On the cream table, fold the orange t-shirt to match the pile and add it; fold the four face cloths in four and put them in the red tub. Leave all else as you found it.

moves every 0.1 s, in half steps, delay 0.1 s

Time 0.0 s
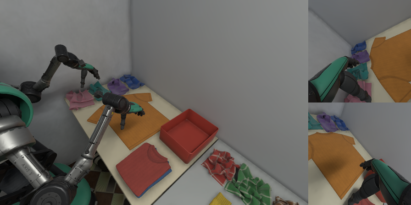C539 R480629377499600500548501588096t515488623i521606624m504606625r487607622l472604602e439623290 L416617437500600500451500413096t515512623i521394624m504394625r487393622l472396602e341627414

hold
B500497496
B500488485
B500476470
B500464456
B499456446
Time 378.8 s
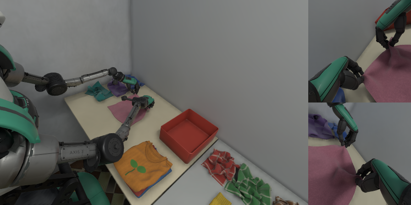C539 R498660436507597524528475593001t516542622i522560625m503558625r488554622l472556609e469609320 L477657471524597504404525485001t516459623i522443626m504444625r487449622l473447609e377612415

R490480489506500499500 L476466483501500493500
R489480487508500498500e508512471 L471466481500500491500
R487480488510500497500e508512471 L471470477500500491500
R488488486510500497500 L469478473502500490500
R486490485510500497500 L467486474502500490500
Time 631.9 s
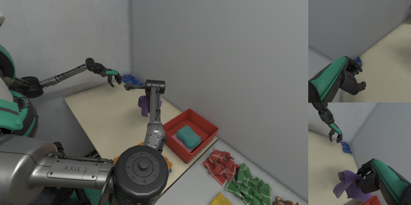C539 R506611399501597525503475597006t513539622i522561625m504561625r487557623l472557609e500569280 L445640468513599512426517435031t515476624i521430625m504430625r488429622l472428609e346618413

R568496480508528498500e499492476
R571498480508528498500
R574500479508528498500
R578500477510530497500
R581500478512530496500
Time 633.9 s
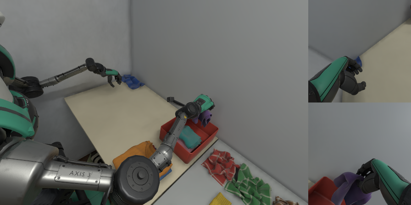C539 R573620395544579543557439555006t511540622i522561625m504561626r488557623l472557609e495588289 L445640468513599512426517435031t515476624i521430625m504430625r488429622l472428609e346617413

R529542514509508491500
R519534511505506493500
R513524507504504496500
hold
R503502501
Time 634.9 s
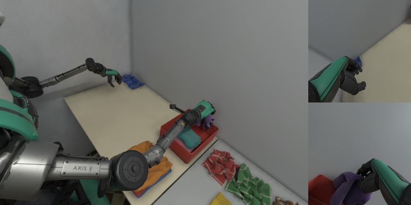C539 R578627398550574544556433549006t511540622i522561625m504561626r488557623l472557609e490596298 L445640468513599512426517435031t515476624i521430625m504430625r488429622l472428609e346617413

hold
hold
R498508501
R498516501
R496530500499502498500
R496536500
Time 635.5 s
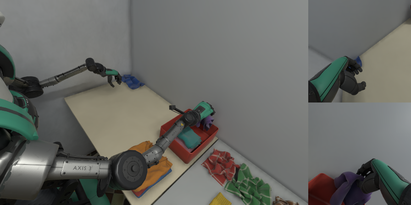C539 R578630398550574544556433549006t511540622i522561625m504561626r488557623l472557609e488598299 L445640468513599512426517435031t515476624i521430625m504430625r488429622l472428609e346617413

R495542498
R495538498
R491538496501500502500
R488534490499500503500
R487528487497500504500
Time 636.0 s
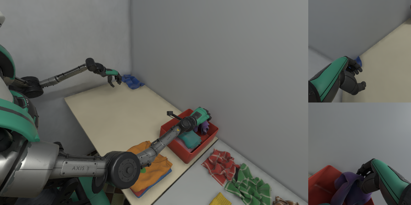C539 R576640397550575544556434549006t511540622i522561625m504561626r488557623l472557609e483604302 L445640468513599512426517435031t515476624i521430625m504430625r488429622l472428609e346617413

R483526484496500504500e509500473
R482522482495500507500e514494466
R481516480493500508500
R479516481493500508500
R478514482493500508500
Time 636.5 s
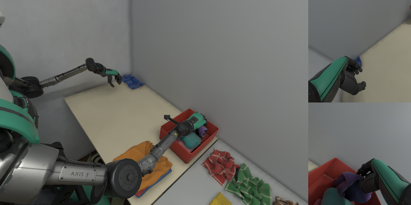C539 R572645392546580540560439552006t511539622i522560625m504561626r488557623l472557609e486603294 L445640468513599512426517435031t515476624i521430625m504430625r488429622l472428609e346618413

R478514482492500511500
R479510481492500511500
R479510481491500509500
R479512481493500508500
R484508486495500507500
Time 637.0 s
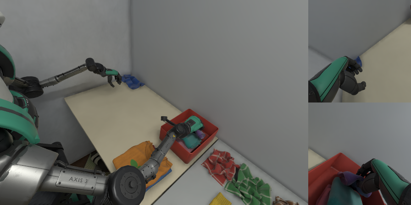C539 R566649388539585534564448556006t511539622i522560625m504561625r488557623l472557609e489600287 L445640468513599512426517435031t515476624i521430625m504430625r488429622l472428609e346617413

R488506490496500506500
R493502495497500504500
hold
R500498500
hold
hold
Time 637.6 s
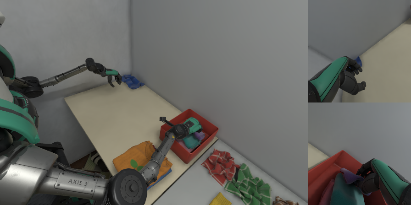C539 R564650386537587532566451557006t511539622i522560625m504561625r488557623l472557609e489599285 L445640468513599512426517435031t515476624i521430625m504430625r488429622l472428609e346618413

hold
R499500498498500501500
R499502498t506515495
R498504496498500501500t506514495i499491497
R496506497497500504500t506513496
R496506496497500504500t505509497i499494498m501496498r500499499l500501500
R498502496497500504500t504500500i499499499m500499499r500503499l500505500
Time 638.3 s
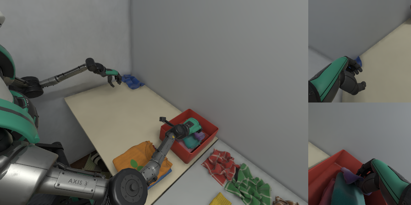C539 R564651386535588531566453558007t511538623i522559625m504561625r488557622l472557609e490598285 L445640468513599512426517435031t515476624i521430625m504430625r488429622l472428609e346617413

R496502496496500504500t504493501i499503500m500502500r500506499l500507500
R496498497496500504500t504493501l500507500
R496496496496500504500t503491501i500506501m500505500r500506500l501507500
R496496496496500504500i500504501m500503500l501504500
R496494496496500506500t500496500i500504500m500504500r500504500l500504500
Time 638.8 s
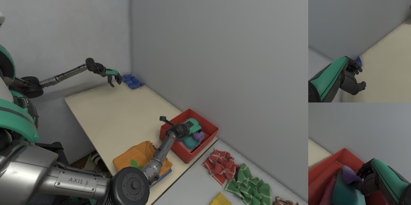C539 R563652384532591527568458560020t516529624i521565625m504564625r488564621l472567609e491596285 L445640468513599512426517435031t515476624i521430625m504430625r488429622l472428609e346618413

R496494496496500506500i500502500r500503500
R496494496495500507500t499498500i500502500m500503500r500503500l500503500
R494492496493500508500i500502500m500503500r500503500l500503500
R494484496493500508500t500498500i500502500
R496478496493500508500i500502500l500502500
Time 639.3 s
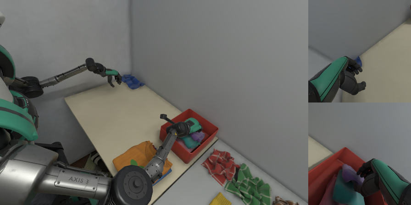C539 R561650383527594523570465562028t515525624i521568625m504569625r488569622l472571609e493592284 L445640468513599512426517435031t515476624i521430625m504430625r488429622l472428609e346618413

R496468496493500508500
R493460495491500509500t500499500
R490456494491500509500
R487454493493498508500
R482450491493500508500e511468486
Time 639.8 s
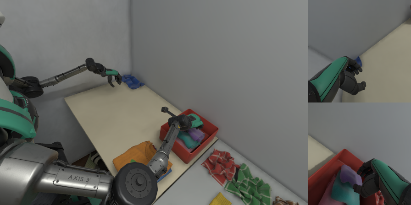C539 R559642382520597517573474564031t515524624i521570626m504570625r488570622l472572609e496586282 L445640468513599512426517435031t515476624i521430625m504430625r488429622l472428609e346618413

R474446493493500508500
R467448492495500507500
R460454491495500507500
R455466491
R447478493496500504500
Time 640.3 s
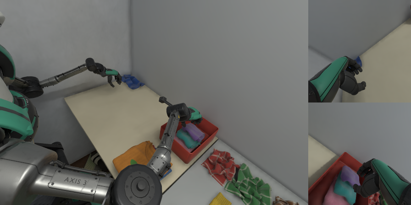C539 R551630379514598512574482565031t515524624i521570626m504570625r488570622l472572609e497580277 L445640468513599512426517435031t515476624i521430625m504430625r488429622l472428609e346617413

R434488493
R422492492497500504500
R411494493497500504500
R406496495e498496483
R409496496499498503500
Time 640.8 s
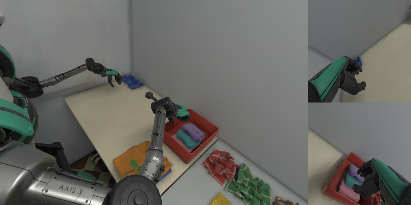C539 R532627377512599510574485565031t515524624i521570626m504570625r488570622l472572609e496580271 L445640468513599512426517435031t515476624i521430625m504430625r488429622l472428609e346617413

R418498496
R436498498497500504500
R455498500
R479500502
hold
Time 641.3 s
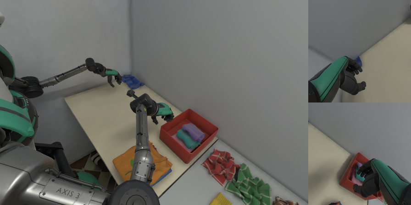C539 R516626376511599509574486565031t515524624i521570626m504570625r488570622l472572609e496580270 L445640468513599512426517435031t515476624i521430625m504430625r488429622l472428609e346617413

hold
hold
hold
R499498498 L500502500
Re502502499 L500508500e502510499
R500496500e504508498 L500518500e502520499
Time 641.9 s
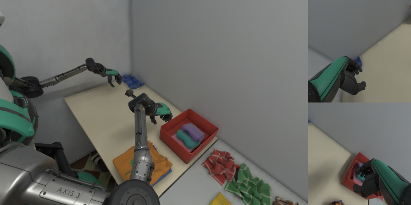C539 R516626376510599509574486565031t515524624i521570626m504570625r488570622l472572609e496580270 L445640468513598512426517435031t515476624i521430625m504430625r488429622l472428609e346618413

Re506518499 L499526498e502530499
Re507522501 L500530500e503536501
Re509526500 L500536500e503542501
Re512530501 L500540500e502546504
Re512532501 L500542500e502548504
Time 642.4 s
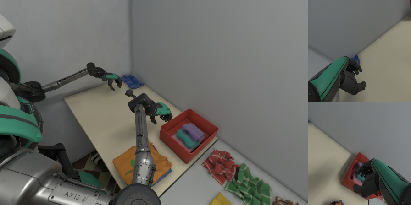C539 R515627377510599509574486566031t515524624i521570626m504570625r488570622l472572609e498586270 L445649468513599511426517435031t515476624i521430625m504430625r488429622l472428609e346627413

Re513532503 L498542501e502550504
Re511532504 L500538500e504548503
Re511530504 L500536500e504544503
R500498500e509526504 L500530500e504538503
Re508522503 L500524500e501532502
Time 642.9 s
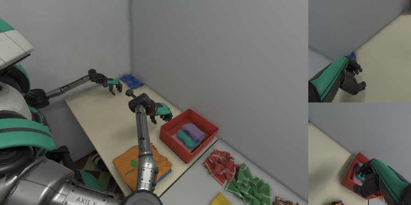C539 R516627377510599509574486566031t515524624i521570626m504570625r488570622l472572609e501594271 L445659468513599512426517435031t515476624i521430625m504430625r488429622l472428609e346639413

R500500500 L500516500e501522502
R500500500 L500506500e503514501
hold
hold
hold
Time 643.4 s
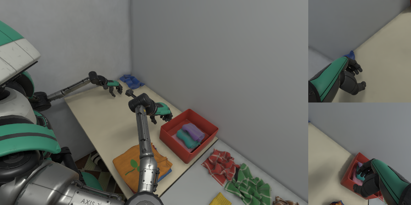C539 R516626377510599509574486566031t515524624i521570626m504570625r488570622l472572609e502596272 L445661468513598512426517435031t515476624i521430625m504430625r488429622l472428609e347642413

hold
L504500509m500499500r500501500
L511498521501498497500t500499500i500502500m500501500r500502500l500501500
L522494540503496496500t501496500
L529496555504496496500t500499500r500502500l500502500
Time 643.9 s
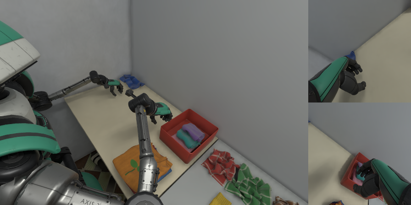C539 R516627376510599509574486566031t515524624i521570626m504570625r488570622l472572609e502596272 L448660472514598512427519434029t515475624i521432625m504431625r488431622l472429609e349642415

L539492570505496493500t500498500i500501500l500502500
L543492577507496492500t500493499i500504499m500502500r500503500l500503500
L545492582507494492500t500501500i500501500m500501500r500502500
L546492584507494492500t500496499i500503499m500501500r500502500l500502500
L544494579507494492500t500501501i500500501m500501501
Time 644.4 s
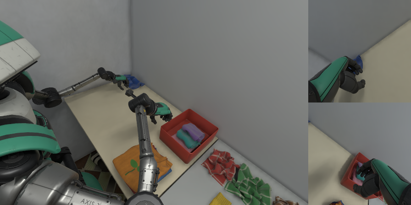C539 R516627377510599509574486566031t515524624i521570626m504570625r488570622l472572609e502596272 L459659491519597517431525433023t515472624i521434625m504432625r488434622l472432609e364637421

L540496572507496492500t500498500i500501500m501500500
L535500561508496494500t501492498i500504499m500502499
L531502554506496495500t500499500i500501500m500501500
L527510545506496495500t500495499i500503500m500503500
L524516539t499505502i500498501m500501501
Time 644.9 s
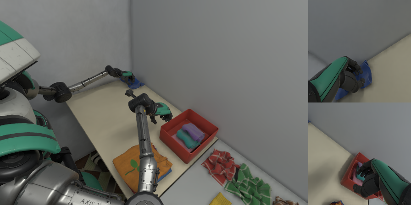C539 R516627377510599509574486566031t515524624i521570626m504570625r488570622l472572609e502596272 L468659507523595523434532432017t515467623i521437625m504434625r488435622l472432609e376630425

L518520527504498498500m500501500
L510522515
L504526507t500502500
L502526504
L501524502
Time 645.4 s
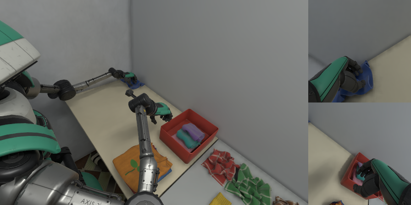C539 R516627377510599509574486566031t515524624i521570626m504570625r488570622l472572609e502596272 L470664511523594524435534432021t515471624i521435625m504435625r488435622l472432609e381628425

L501520502
L501510502
hold
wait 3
L499502498
hold
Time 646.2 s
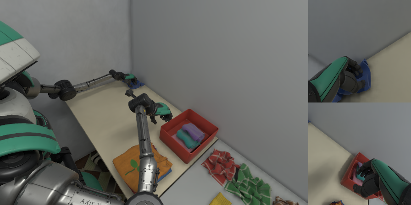C539 R516627377510599509574486566031t515524624i521570626m504570625r488570622l472572609e502596272 L470667511523594524435534432021t515471624i521435625m504435625r488435622l472432609e382628425

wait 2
L500502500
Lt501502501
L503502501
L501504502
hold
L500504500
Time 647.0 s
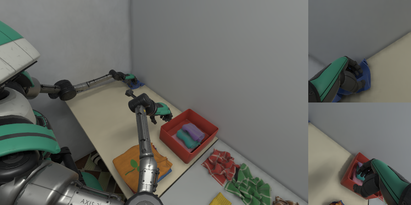C539 R516627376510599509574486566031t515524624i521570626m504570625r488570622l472572609e502596272 L471667511523594524435534432020t515471625i521435625m504435625r488435622l472432609e382627425

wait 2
L501504497
L500504491t501502500
L500506482
L499506471500502500500
L499508462498504501500
L499508453t500505500
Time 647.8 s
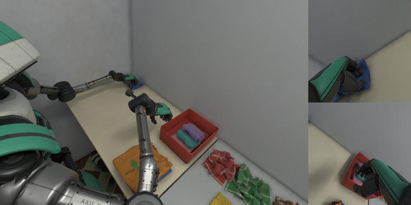C539 R516627376510599509574487566031t515524624i521570626m504570625r488570622l472572609e502596272 L471668507523594524434534432019t515469624i521435625m504435625r488435622l472432609e379631423

L499510449496504502500t500505501
L500512442497504504500t500506501
L501514439497504504500t501507502
L500516437t501508502
L501516439496502502500t501510502
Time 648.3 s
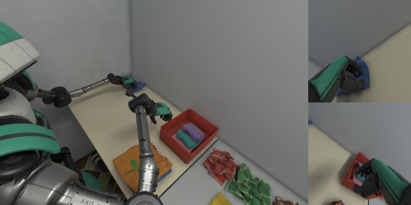C539 R515627376510599509574486566031t515524624i521570626m504570625r488570622l472572609e502596272 L471668494523595522432532434016t514467623i521435625m504435625r488435622l472432609e373638418

L502516441496504504500t502511503
L501518444t502513503
L500518446t502514503
L500518446496502502500t503515503
L501518444t503517503
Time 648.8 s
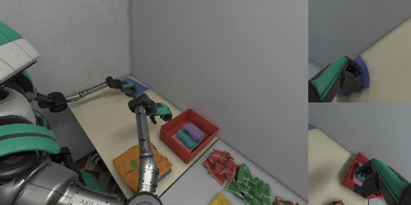C539 R515627376510599509574486566031t515524624i521570626m504570625r488570622l472572609e502596272 L471669480522595521431531435015t514466623i521435625m504435625r488435622l472432609e370643413

L503520443497502504500t503518503
L503520443t504519503
L503520443497502504500t504519503
L503520443t505520503
L503522443t505520503
